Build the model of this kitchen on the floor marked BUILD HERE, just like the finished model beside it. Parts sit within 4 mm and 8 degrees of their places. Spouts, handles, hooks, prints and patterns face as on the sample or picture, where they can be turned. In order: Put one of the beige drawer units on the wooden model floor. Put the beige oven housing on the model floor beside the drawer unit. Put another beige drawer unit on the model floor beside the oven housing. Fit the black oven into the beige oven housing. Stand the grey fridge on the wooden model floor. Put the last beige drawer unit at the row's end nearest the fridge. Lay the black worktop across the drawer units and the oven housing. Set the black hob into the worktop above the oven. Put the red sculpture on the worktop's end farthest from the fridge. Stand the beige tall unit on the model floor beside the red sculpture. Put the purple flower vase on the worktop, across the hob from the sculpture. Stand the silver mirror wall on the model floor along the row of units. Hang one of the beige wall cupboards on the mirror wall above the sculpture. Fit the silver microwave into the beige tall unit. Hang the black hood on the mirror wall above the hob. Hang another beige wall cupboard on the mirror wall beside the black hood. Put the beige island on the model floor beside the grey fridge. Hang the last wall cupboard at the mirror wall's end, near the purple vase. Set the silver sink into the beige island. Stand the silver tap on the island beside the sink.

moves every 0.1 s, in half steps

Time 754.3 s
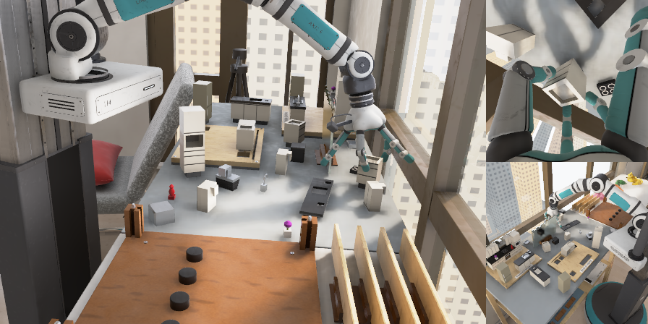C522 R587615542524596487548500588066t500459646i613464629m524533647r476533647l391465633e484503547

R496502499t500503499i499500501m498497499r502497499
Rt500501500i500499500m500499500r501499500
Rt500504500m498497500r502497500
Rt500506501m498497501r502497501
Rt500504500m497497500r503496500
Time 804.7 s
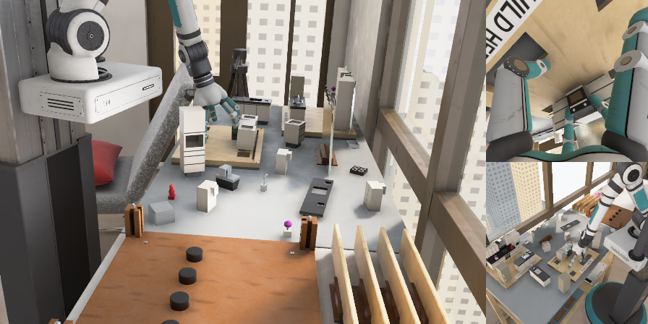C522 R488618607535594499593465492091t500446647i612464630m528545647r473546647l387463629e437466578

R486500499500496500500t500497500m505500500r497501500
R471500499498492501500t500499500m504500500r497500500
R464500505493484502500t500497500m504503500r494502500
R465502510489474503500t500499500m501501500r496500500
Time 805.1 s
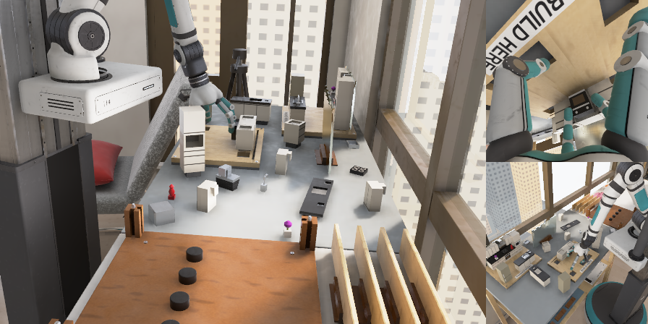C522 R483619607534594499594466499095t500444647i612464630m532544647r470546647l387463629e435466579

R472502514488468505500t500496500m503504500r495503500
R482500516488468505500t500499500m501501500r498501500
R493500513491474504500t500496500m503504500r497503500
R502500507493482502500t500499500m501501500r499501500
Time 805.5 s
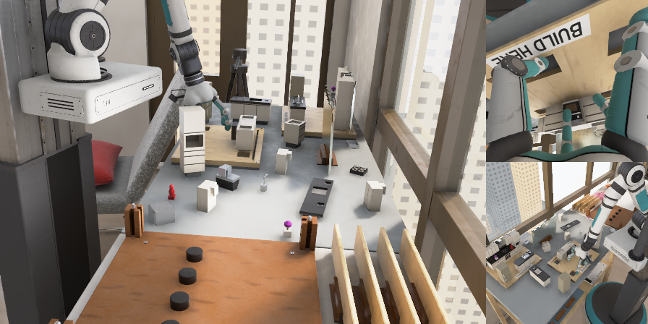C522 R479619611532595498592470523101t500441647i612464630m534547647r466547647l387463629e433466581

R510500502t500496500m503504500r497504500
R513500499t500494500m504506500r496505500
R515500498500500500500
R517498498
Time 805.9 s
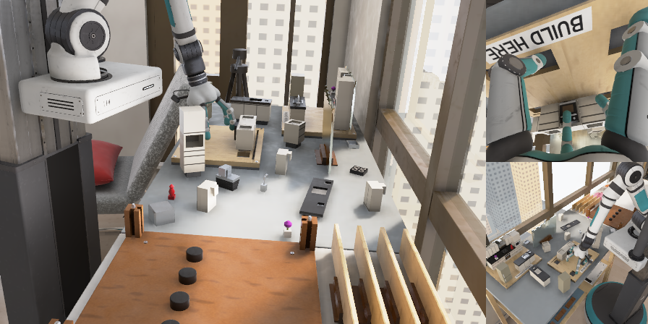C522 R481619611531595498592471527113t500435647i612464630m538552647r462552647l387463629e435467581

R515498498m501501500
R511498499
R505498497
Rr500501500
